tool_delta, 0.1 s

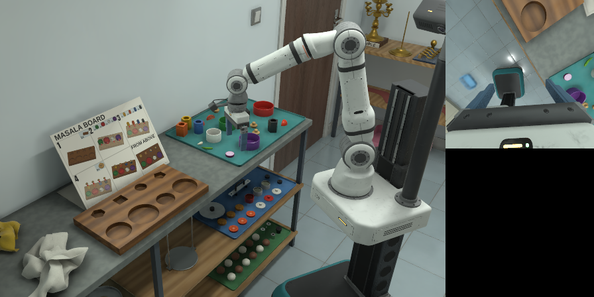R 53 811 1401, 0 100 0, -39 0 92, 110. Base. Camera 1043, 0 52 86, 100 -1 0

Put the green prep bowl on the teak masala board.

R501501501500500500500 B518501430
